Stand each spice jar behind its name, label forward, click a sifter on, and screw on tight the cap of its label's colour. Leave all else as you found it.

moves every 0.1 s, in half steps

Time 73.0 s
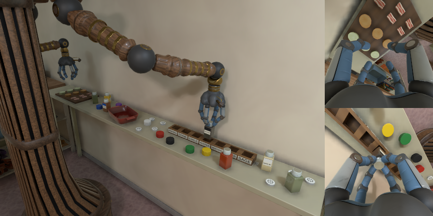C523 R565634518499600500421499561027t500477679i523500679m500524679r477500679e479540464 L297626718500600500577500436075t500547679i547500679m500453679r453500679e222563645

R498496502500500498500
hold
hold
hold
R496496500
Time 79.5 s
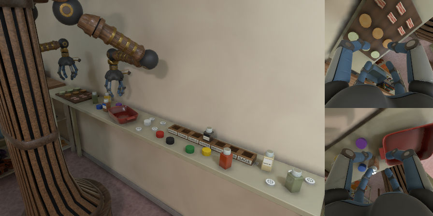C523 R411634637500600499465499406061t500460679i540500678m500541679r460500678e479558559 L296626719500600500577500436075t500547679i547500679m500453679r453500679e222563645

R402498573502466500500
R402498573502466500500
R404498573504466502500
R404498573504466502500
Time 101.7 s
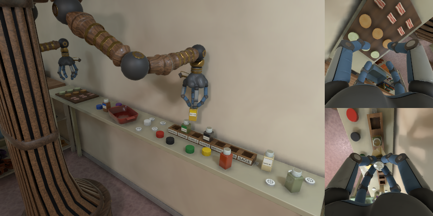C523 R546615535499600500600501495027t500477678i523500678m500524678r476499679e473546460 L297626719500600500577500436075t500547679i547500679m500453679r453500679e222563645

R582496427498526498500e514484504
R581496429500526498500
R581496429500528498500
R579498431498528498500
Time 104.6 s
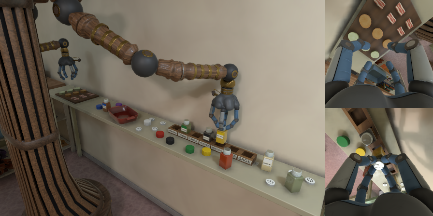C523 R579633507500600500591500459027t500477678i523500678m500524678r476499679e481546473 L297626718500600500577500436075t500547679i547500679m500453679r453500679e222563645

R496502501500504500500
R496508501500504500500
R496512500500504500500
R496516500
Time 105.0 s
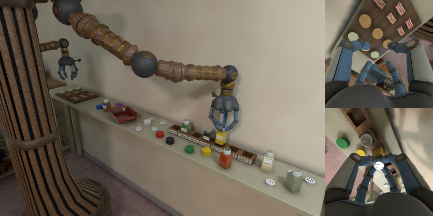C523 R578636507500600500590500456027t500477678i523500678m500524678r476499679e481547474 L297626718500600500577500436075t500547679i547500679m500453679r453500679e222563645

R496518500
R496518500
R498518500
R498516500
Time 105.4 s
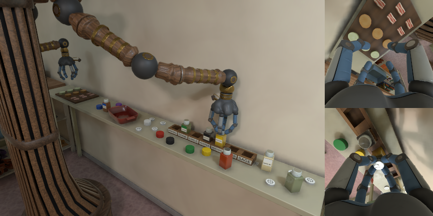C523 R578641507500600500590500456027t500477678i523500678m500524678r476499679e481549476 L297626718500600500577500436075t500547679i547500679m500453679r453500679e222563645

R498514500
R496510500
R496504500
hold
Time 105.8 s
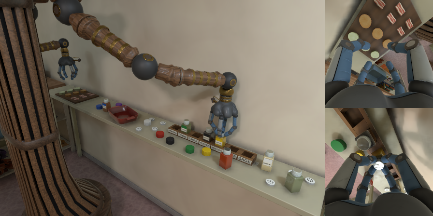C523 R578644507500600500590500456027t500477678i523500678m500524678r476499679e481550477 L297626718500600500577500436075t500547679i547500679m500453679r453500679e222563645

hold
Rt500506497i492500496m499491496r510500495
R498496498t500499500i499500500m500499500r501500500
R498494498i501500500m500501500r499500500
R498492500t500499500i501500500m500502500r499500500
R496486500t500499499i502500499m500502499r498500499
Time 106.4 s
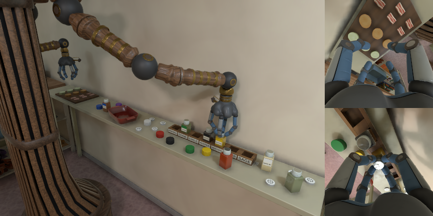C523 R578643507500600500590500456031t500475679i525500679m500526679r474499679e481550476 L297626718500600500577500436075t500547679i547500679m500453679r453500679e222563645

R492476503t500498499i502500499m500502499r498500499e499490488
R476462515500498500500t500491500i509500500m500508500r492500500e491492475
R454454529500494500500t500486501i514500501m500513501r487501501e478502463
R428466545502490500500e466518462
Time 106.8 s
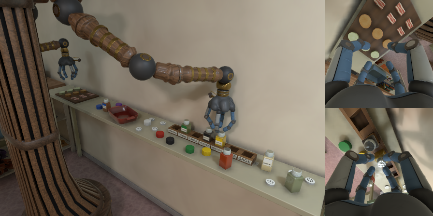C523 R573636510501600499591499458048t500466679i533500678m500533679r467499679e478550470 L297626718500600500577500436075t500547679i547500679m500453679r453500679e222563645

R410484559502488500500m500507500r493501500e460528467
R399496568500488502500t500498500e461532475
R397500570500488502500e464532481
R396500572502486502500r499500500e467532488
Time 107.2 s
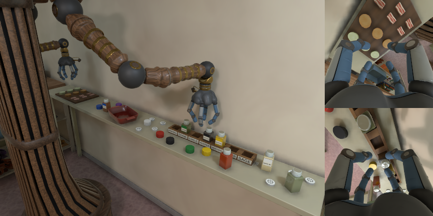C523 R553634525501600499594498466060t500460679i540500679m500540679r460500679e468557463 L297626718500600500577500436075t500547679i547500679m500453679r453500679e222563645

R397500570502486502500e470530494
R395500570500488502500e474528499
R395500570500486502500e477528505
R395500570501486504500e481528510
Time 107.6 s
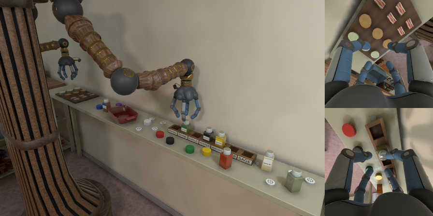C523 R530634540502600499597498477061t500460679i540500679m500540679r460500679e461563461 L297626719500600500577500436075t500547679i547500679m500453679r453500679e222563645

R397500570501486504500e486526512
R397500570500486502500e490524517
R397500570500488502500e498516518
R399500570502488502500e518494514
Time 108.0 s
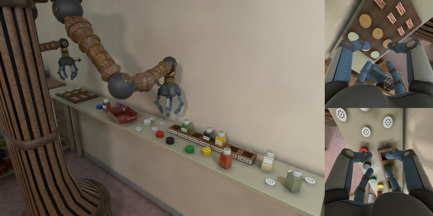C523 R507634556501600500599499486061t500460679i540500679m500540679r460500679e458568464 L297626719500600500577500436075t500547679i547500679m500453679r453500679e222563645

R399500568502486502500e524494521
R399500568500486502500e535488528
R399500568500486502500e540488537
R399498566502486502500e524508547
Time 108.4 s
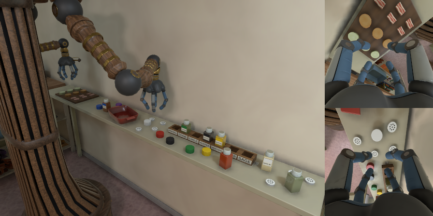C523 R485634572501600499600499497061t500460679i540500679m500540679r460500679e465565470 L296626719500600500577500436075t500547679i547500679m500453679r453500679e222563645

R397500568502486502500e513526558
R399500568500488502500e510532568
R399498566500488502500e507532573
R399498568502486500500e504534579
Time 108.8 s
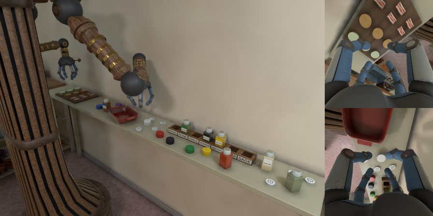C523 R462634588500600499600500507061t500460679i540500679m500540679r460500679e468572484 L296626719500600500577500436075t500547679i547500679m500453679r453500679e222563645

R399500568502486500500e500536585
R399500566500488502500e495534590
R401500566500488500500e490532596
R401500566502486500500e484534597
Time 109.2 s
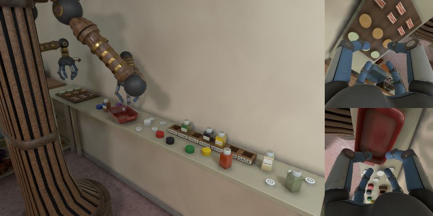C523 R440634603501600499599499517061t500460679i540500679m500540679r460500679e467579505 L296626719500600500577500436075t500547679i547500679m500453679r453500679e222563645

R399498566502486500500e478532598
R399498566502486500500e471528601
R401500564502486500500e467524601
R404500563502488502500e464520598
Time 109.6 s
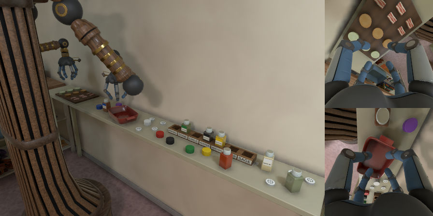C523 R417634619501600499596499528061t500460679i540500679m500540679r460500679e461586528 L296626719500600500577500436075t500547679i547500679m500453679r453500679e222563645

R410498559502488500500e464514594
R417498554502488500500e492486598
R426500547502490500500e522456601
R451498534e527454578
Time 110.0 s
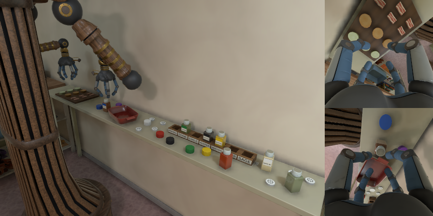C523 R398634632501600499593499536061t500460679i540500679m500540679r460500679e458583550 L296626719500600500577500436075t500547679i547500679m500453679r453500679e222563645

R476498517504496502500e519470543
R493498505e512484516
R500498498502500502500
hold
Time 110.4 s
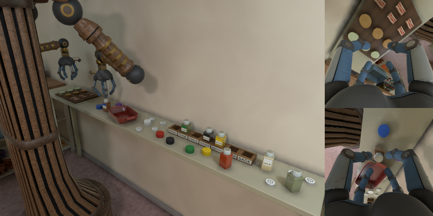C523 R395634635501600500593500537061t500460679i540500679m500540679r460500679e461579556 L296626719500600500577500436075t500547679i547500679m500453679r453500679e222563645

hold
hold
hold
R502500496
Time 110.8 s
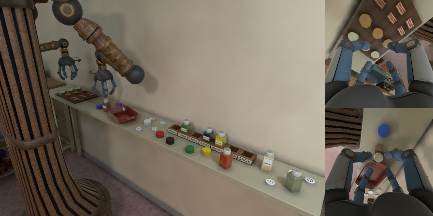C523 R395634635500600500593500537061t500460679i540500679m500540679r460500679e461579556 L296626719500600500577500436075t500547679i547500679m500453679r453500679e222563645

R505500495
hold
hold
hold
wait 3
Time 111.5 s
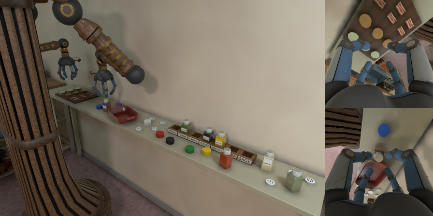C523 R395634635500600500593500537061t500460679i540500679m500540679r460500679e461579555 L296626719500600500577500436075t500547679i547500679m500453679r453500679e222563645

R500506496t500505500i495500500m500495500r505500500
R500514496
R502522496t500505500i495500500r506500500
R502530496t500505500i494500500m500495500r506500500
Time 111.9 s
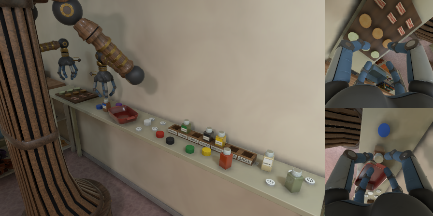C523 R395637634500600500593500537051t500465679i535500679m500536679r465500679e461580554 L296626719500600500577500436075t500547679i547500679m500453679r453500679e222563645

R500534496t500505500i495500500m500495500r506500500
R500532496t500505500i494500500m500495500r506500500
R500524496t500505500i494500500m500495500r506500500e500500500
R500516496t500505500i494500500m500495500r506500500
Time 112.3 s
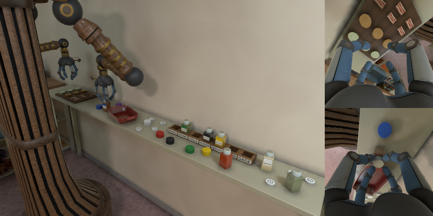C523 R395644634500600500593500537039t500471679i529500679m500530679r472500679e460581553 L296626719500600500577500436075t500547679i547500679m500453679r453500679e222563645

Rt500505500i494500500m500495500r506500500
R500500498t500505500i494500500m500495500r506500500
Rt500501500i499500499m500495500r502500499
Rm500495500
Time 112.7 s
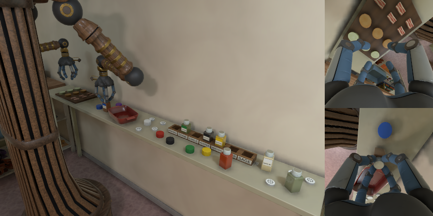C523 R395645634500600500593500537030t500475680i525500680m500525680r475500680e460581553 L296626719500600500577500436075t500547679i547500679m500453679r453500679e222563645

Rt500506497i491500496m500494497r509500496
Rt500511495i484500493m500489493r516500493
Rt500515493i479500490m500484490r521500490
hold
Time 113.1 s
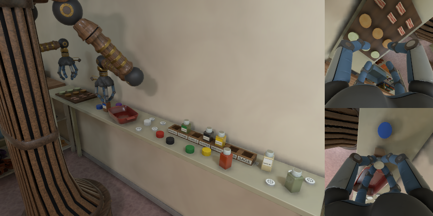C523 R396645634500600500593500537027t500477679i523501679m500524678r477501679e460581553 L296626719500600500577500436075t500547679i547500679m500453679r453500679e222563645

Rm500483491
hold
Ri481498490
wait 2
R499498496
hold
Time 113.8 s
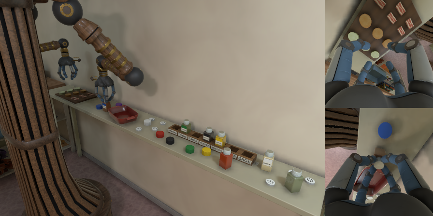C523 R395645634500600500593500537027t500477679i523501679m500524678r477500679e460581553 L296626719500600500577500436075t500547679i547500679m500453679r453500679e222563645

hold
hold
R500486498
R502472496
R505444495
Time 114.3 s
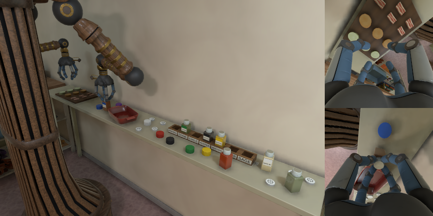C523 R396643634500600500593500537027t500477679i523501679m500524678r477500679e460581553 L296626719500600500577500436075t500547679i547500679m500453679r453500679e222563645

R511420491e532462522
R529412481e554442519
R544416471e553452496
R564422458498502500500e549466466
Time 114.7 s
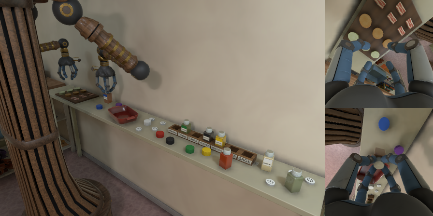C523 R401625631500600501593499537027t500477679i523501679m500524678r477500679e470572554 L296626719500600500577500436075t500547679i547500679m500453679r453500679e222563645

R585428446498504500500e554466438
R598448440e553468418
R601476436498502500500i482497491m501483491r520499489e544474403
R601494436498504500500e537474398
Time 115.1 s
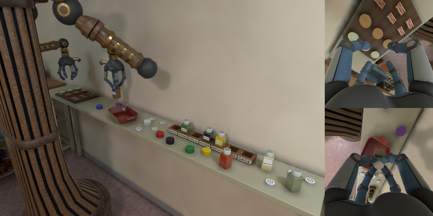C523 R421614619500600501594500535027t500477679i523500679m500524678r477500679e480565535 L296626719500600500577500436075t500547679i547500679m500453679r453500679e222563645

R600498438e531472395
R600498438498502500500e523470396
R600498438e518468400
R598498438500502500500e512466403
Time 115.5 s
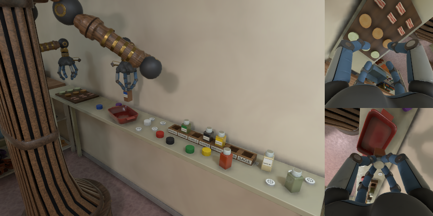C523 R444614605500600500594500534027t500477679i524500679m500524678r477500679e486559511 L296626719500600500577500436075t500547679i547500679m500453679r453500679e222563645

R598498438500504500500e506466406
R598498438e499466411
R600498440498504498500e496466417
R600498438e493466425
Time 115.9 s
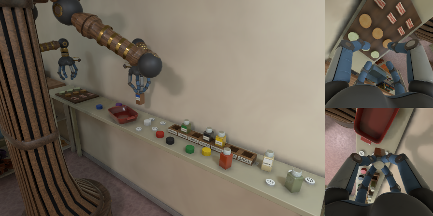C523 R466614592500600500595500531027t500477679i524500679m500524678r477500679e485551489 L296626719500600500577500436075t500547679i547500679m500453679r453500679e222563645

R598498440500502500500e493466429
R598498440500504500500e490468434
R598498440e489470444
R588498444e490476454
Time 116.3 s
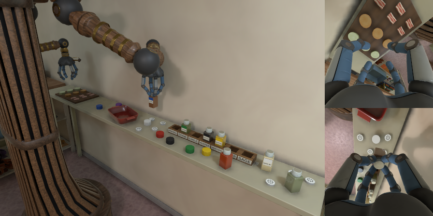C523 R488614578500600500596500529027t500477679i524500679m500524678r477500679e483544474 L297626719500600500577500436075t500547679i547500679m500453679r453500679e222563645

R574498453500502498500e492478465
R553498466
R527498481
R509498491
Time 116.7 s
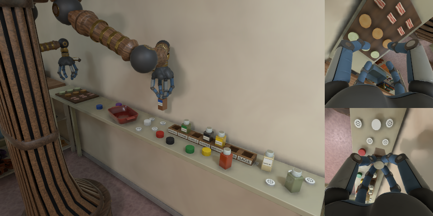C523 R501614571500600500596500528027t500477679i524500679m500524678r477500679e481541468 L297626718500600500577500436075t500547679i547500679m500453679r453500679e222563645

hold
hold
hold
hold
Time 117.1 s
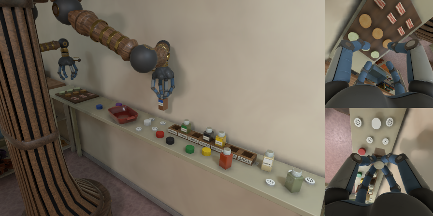C523 R501614570500600500596500528027t500477679i524500679m500524678r477500679e481541468 L297626719500600500577500436075t500547679i547500679m500453679r453500679e222563645

hold
R496498500
hold
hold
hold
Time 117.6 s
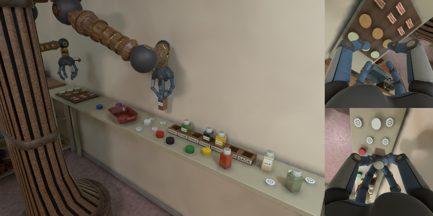C523 R501614570500600500596500528027t500477679i524500679m500524678r477500679e481541468 L297626719500600500577500436075t500547679i547500679m500453679r453500679e222563645

B500498500
B500492500
Rt500513493m500483491r519498490 B500484500
B500476500
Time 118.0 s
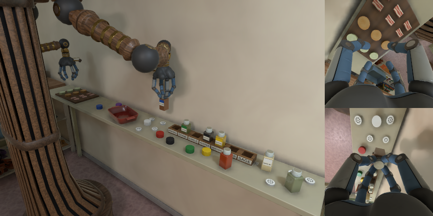C523 R503613568501600500596499528027t500477679i524500679m500524678r477500679e484541466 L299627716500600500577500436075t500547679i547500679m500453679r453500679e225563643

B500469500
B500462500
B501456500
B501451501
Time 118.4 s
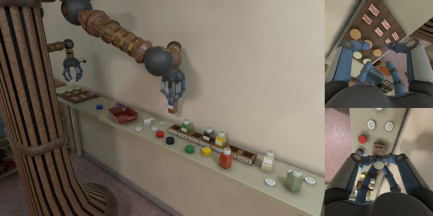C523 R518614556500600500596500528027t500477679i524500679m500524678r477500679e496541455 L314626704500600500577500436075t500547679i547500679m500453679r453500679e238563633

B500447501
B500443500
B500440500
B501437501
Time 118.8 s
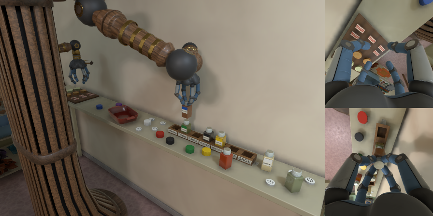C523 R538614540501600500596499529027t500477679i524500679m500524678r477500679e516541439 L334626688500600500577500436075t500547679i547500679m500453679r453500679e257563616

B501436501
B500436500
B500436500
B501437500
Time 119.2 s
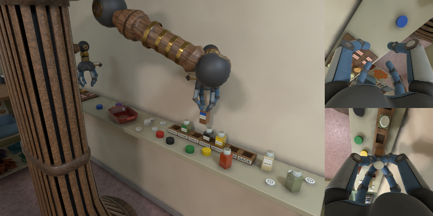C523 R561614522500600500596500529027t500477679i524500679m500524678r477500679e538541421 L356626669500600500577500436075t500547679i547500679m500453679r453500679e279563598

B501440500
B500444500
B500448501
B501453501
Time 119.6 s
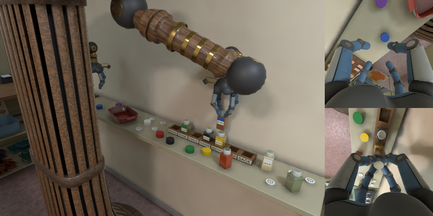C523 R580614506500600500596500529027t500477679i524500679m500524678r477500679e558541405 L375626653500600500577500436075t500547679i547500679m500453679r453500679e299563582

B501459500
B500465500
B500471500
B500478500
